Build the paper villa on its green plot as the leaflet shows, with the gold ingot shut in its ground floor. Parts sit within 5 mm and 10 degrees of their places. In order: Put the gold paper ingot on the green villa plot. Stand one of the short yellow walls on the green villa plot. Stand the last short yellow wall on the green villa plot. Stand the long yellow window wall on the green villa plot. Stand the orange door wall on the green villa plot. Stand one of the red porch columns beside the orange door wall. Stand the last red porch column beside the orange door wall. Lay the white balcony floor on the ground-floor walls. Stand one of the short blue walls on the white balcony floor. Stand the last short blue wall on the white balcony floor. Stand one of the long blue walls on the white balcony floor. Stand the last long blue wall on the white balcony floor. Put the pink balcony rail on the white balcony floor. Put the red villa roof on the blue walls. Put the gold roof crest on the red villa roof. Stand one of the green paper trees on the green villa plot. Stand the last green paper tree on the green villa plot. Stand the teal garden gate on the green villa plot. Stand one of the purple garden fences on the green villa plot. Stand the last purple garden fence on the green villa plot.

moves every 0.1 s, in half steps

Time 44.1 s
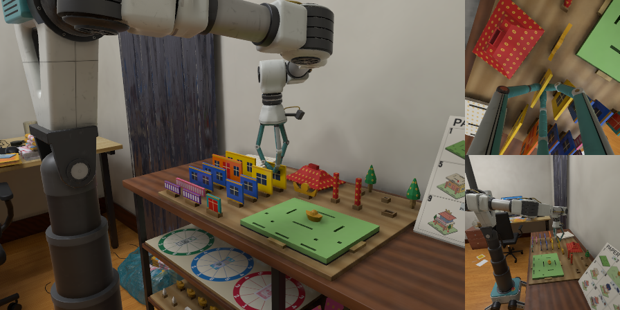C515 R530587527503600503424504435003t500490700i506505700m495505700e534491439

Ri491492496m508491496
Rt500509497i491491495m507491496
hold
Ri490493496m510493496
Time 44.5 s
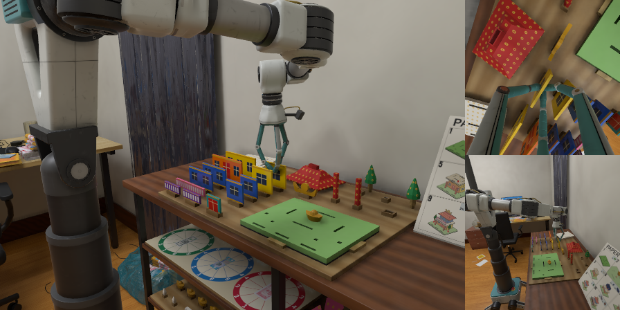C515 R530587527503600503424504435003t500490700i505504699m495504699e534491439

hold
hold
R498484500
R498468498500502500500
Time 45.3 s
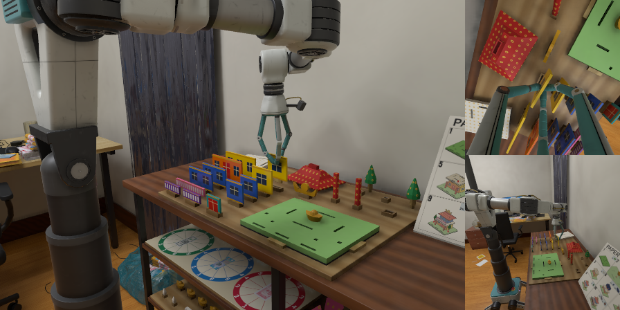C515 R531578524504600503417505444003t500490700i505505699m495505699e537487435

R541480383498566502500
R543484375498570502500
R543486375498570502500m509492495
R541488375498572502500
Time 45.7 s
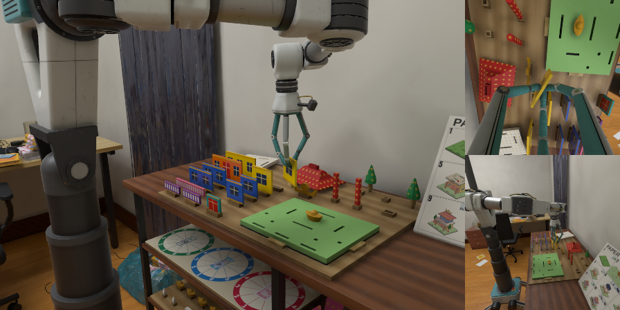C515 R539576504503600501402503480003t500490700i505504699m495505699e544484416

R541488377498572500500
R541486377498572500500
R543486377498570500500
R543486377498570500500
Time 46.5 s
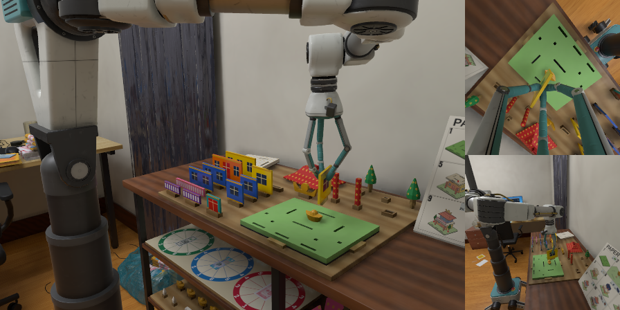C515 R554572462503600498418503558002t500490700i505504699m495504699e544480377

R526520417498548498500
R518536442498532500500i491492495m508492496
R509538468498518500500
R504534486
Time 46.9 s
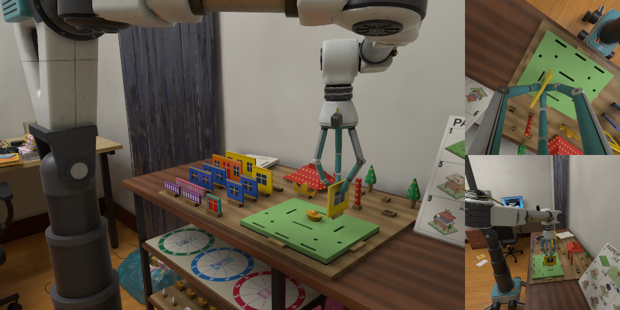C515 R558577451502600497434504575002t500490700i505504699m495504699e542481368

R500524494i491493496m509493496
R498514498
R496506500
R496502502
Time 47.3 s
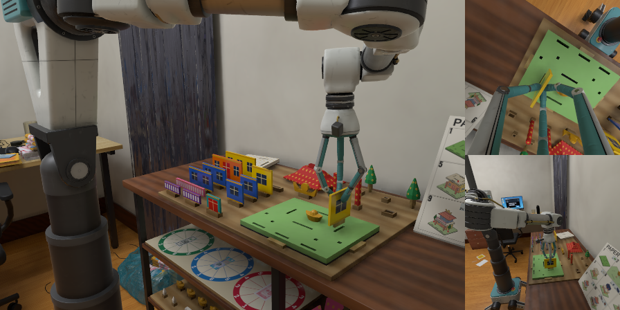C515 R558581450502600496434504575002t500490700i505504699m495504699e542483369

R496502502
hold
hold
hold
hold
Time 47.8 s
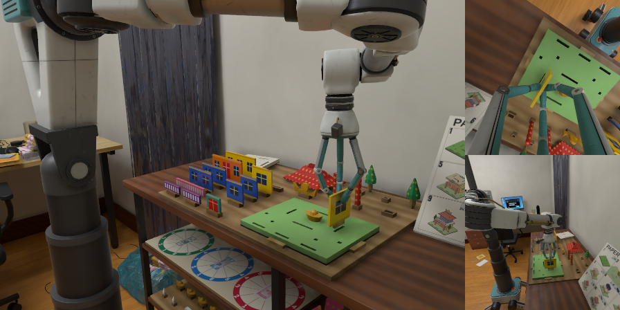C515 R558581450502600496434504575002t500490700i505504699m495504699e542483369

R496502500500502498500
R496506498500502496500
R494508498
R496508498
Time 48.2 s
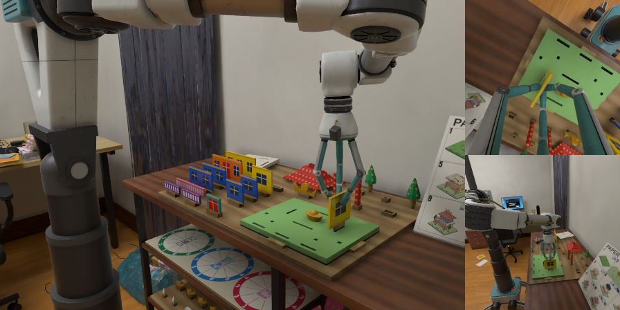C515 R558582450504600496435505576002t500490700i505504699m495504699e542483369

R496508500
R498508500
hold
hold
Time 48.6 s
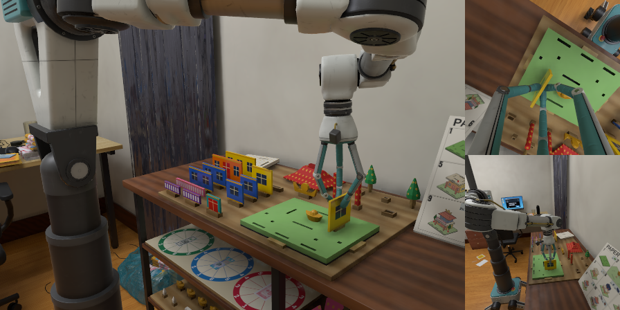C515 R558584450504600496435505576002t500490700i505504699m495504699e542484369

hold
R496498502
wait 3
R498504500
R498510500t500508498i493495497m507495497
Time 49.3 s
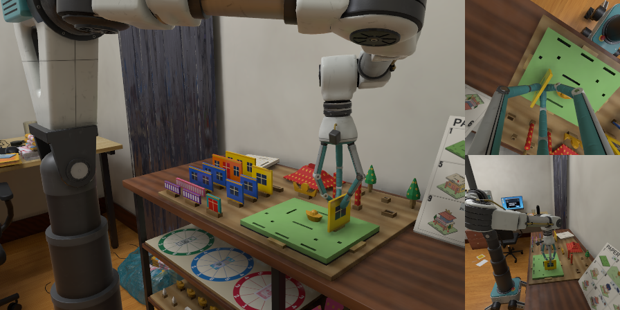C515 R558585450504600496435505576002t500490700i505504699m495504699e542484369

Rt500503499i498498499m502498499
Rt500499500i501500500m499500500
Rt500499500i501500500m499500500
R496498500t500498500i502501500m498501500
Rt500498500i502501500m498501500
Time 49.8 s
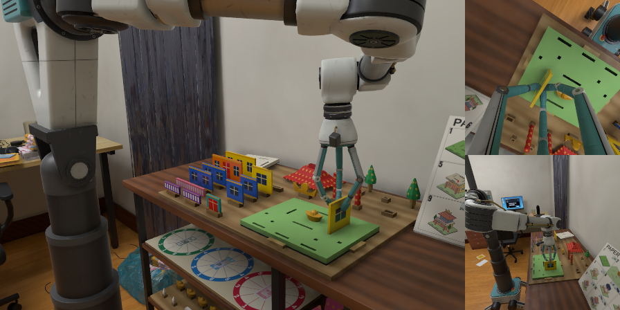C515 R558586450504600496435505576006t500488700i506505700m494505700e542484369

Rt500495500i507503500m493503500
hold
Rt500498499i505502500m495502500
hold
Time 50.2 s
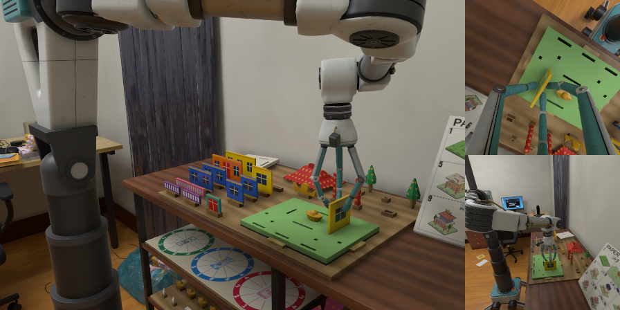C515 R558586450504600496435505576019t500483700i513508700m487508700e542484369

Ri501500500m499500500
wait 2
R498482500
R496462500t500499500i502501500m498501500
R496432504
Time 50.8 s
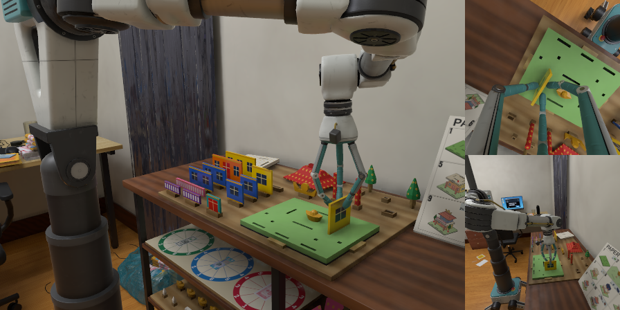C515 R558583450504600496435505576021t500483699i514509700m486509700e542484369

R490412510500494500500
R479406533500478500500e506466512
R462414559500460502500
R448440587498444502500
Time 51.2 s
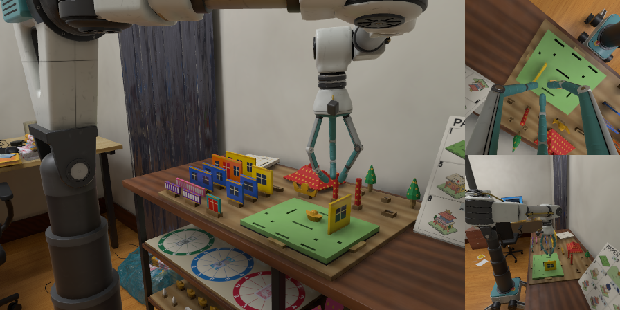C515 R555569456504600497425505566023t500483699i515509700m485509700e543479370

R437466604498432502500
R431488612500426502500
R429496614500424502500
R429500614500422502500e509500602
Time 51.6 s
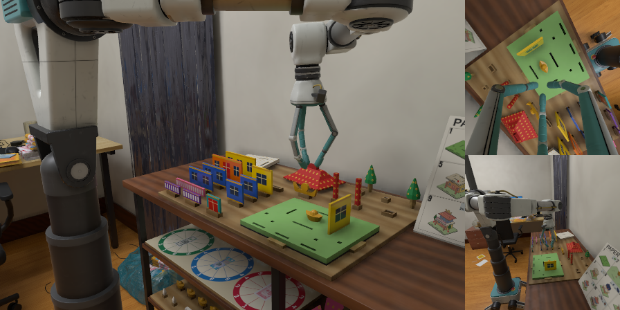C515 R544566474504600498405504530023t500483699i515509700m485509700e546478386

R429500614500422502500
R429500614502422500500
R431498614502424500500
R429498614502424500500
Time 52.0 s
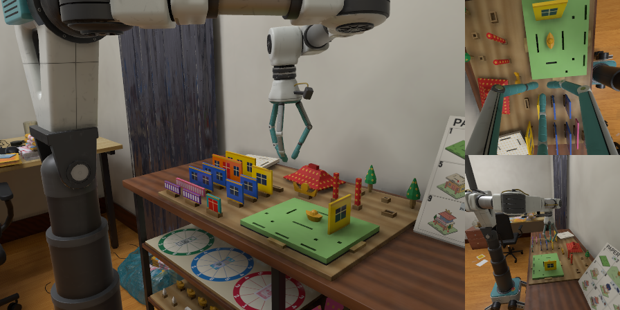C515 R533567493504600500401504486023t500483699i515509700m485509700e546478405

R431500614502424500500
R431504610502426500500
R435510602502430498500
R448526583502444498500
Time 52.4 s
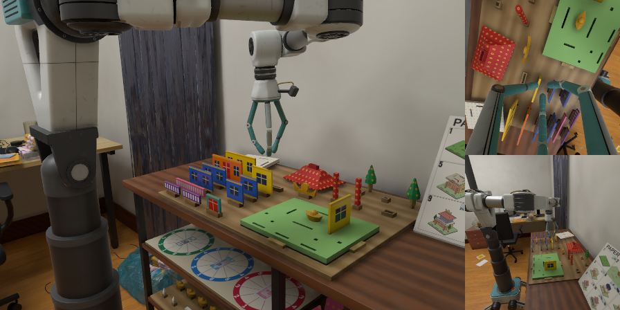C515 R522568511503600502415504447023t500483699i515509700m485509700e542480423

R462542561502458498500
R477546533500476500500
R488540516502488500500
R494526504
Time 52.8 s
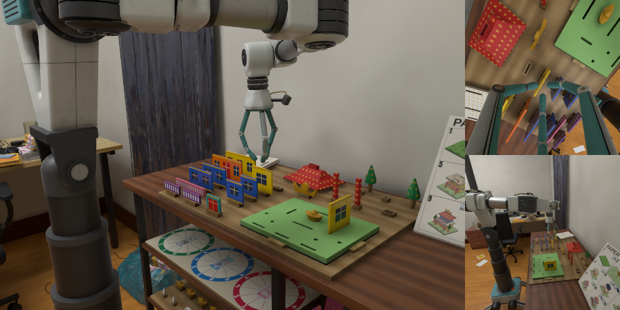C515 R519575518503600502424504435023t500483699i515509700m485509700e539484432

R496516502
hold
hold
R498500500
hold
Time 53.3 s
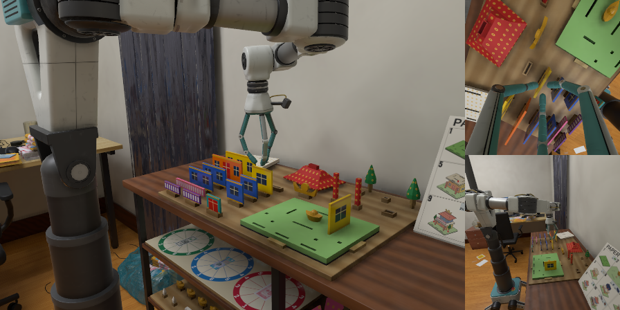C515 R519577518503600503424504435023t500483699i515509700m485509700e539486432

hold
R496498500
R496500500
R496510500
R496522500
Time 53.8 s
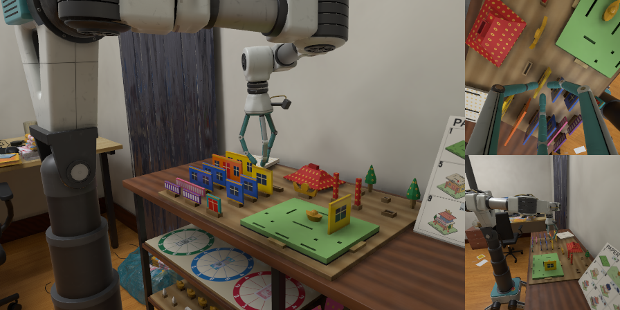C515 R519578518503600503424504435023t500483699i515509700m485509700e539486431

R498536500
R498542500
R498540500
R496534500
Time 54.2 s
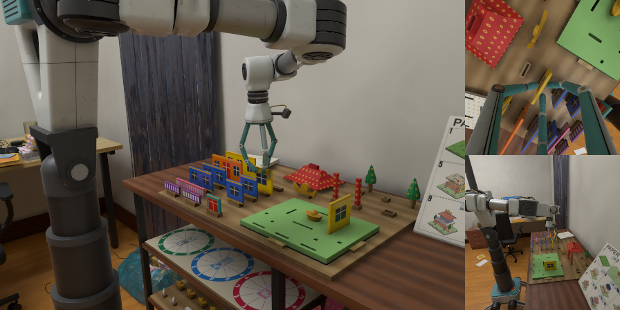C515 R519584518503600503424504435023t500483699i515509700m485509700e538489432

hold
R498508500
hold
Rt500502500i497498500m503498500
Rt500504500i495497500m504497500
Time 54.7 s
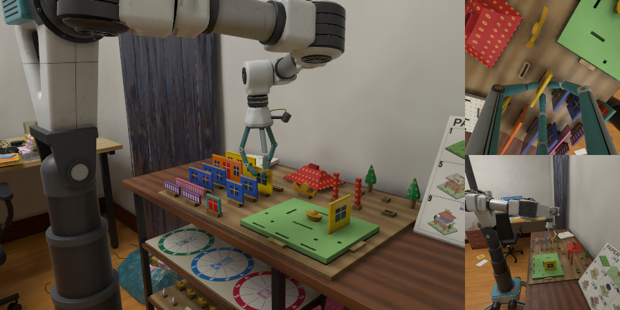C515 R519586518503600503424504435022t500483699i515509700m485509700e538491432

R498500500m504497500
Rt500504500i495497500m505497500
Rt500504500i495497500m505497500
Rt500504500i495497500m505497500
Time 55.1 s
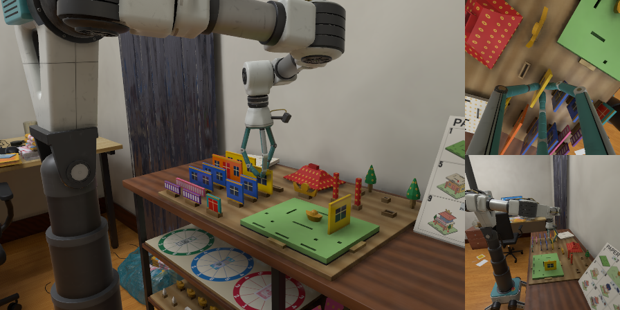C515 R519587518503600503424504435009t500488699i509505700m491505700e538491432

Rt500499500i495497500m505497500
Ri495496500m500500499
Rt500504499i496497498m504497498
Rt500509498i492495496m508495496
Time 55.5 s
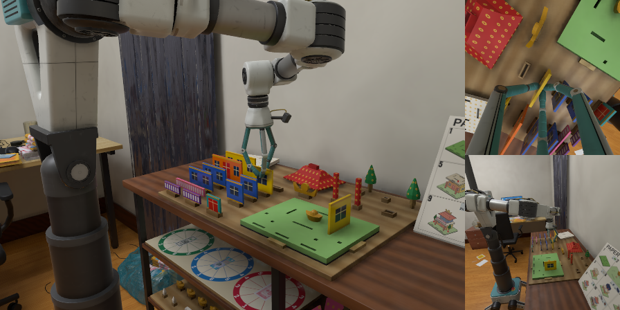C515 R519587518503600503424504435005t500487700i505503700m493504699e538491432

Rt500511497i491494495m511494496
Ri490493495
Rm509493496
Ri491493495m509494496
